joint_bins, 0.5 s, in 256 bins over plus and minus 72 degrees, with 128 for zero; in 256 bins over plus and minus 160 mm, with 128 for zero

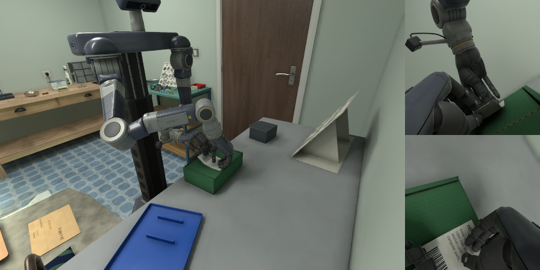R joints 24 54 -69 77 54 -81 9, 507 -60 867, -33 -11 -94, 75 57 -33, 9, tips 15 34 125, 21 59 125, 4 57 125, -13 59 121, -27 62 109. L joints -84 1 20 82 -96 -67 98, 437 -58 876, 82 3 -57, -57 -2 -82, 0, tips 15 -41 124, 21 -52 125, 5 -52 125, -12 -49 121, -27 -49 109. Torso joints 597. Base. Camera 884 -583 1305, -58 68 -44, 77 63 -5

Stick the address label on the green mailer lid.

128 128 128 128 128 128 128 41 128 128 128 128 129 129 127 131 128 128 129 128 128 128 128 128 128 128 128 128 128 128 0 127 139 133 129 122 130 128 122 131 128 126 128 128 127 128 128 128 128 128
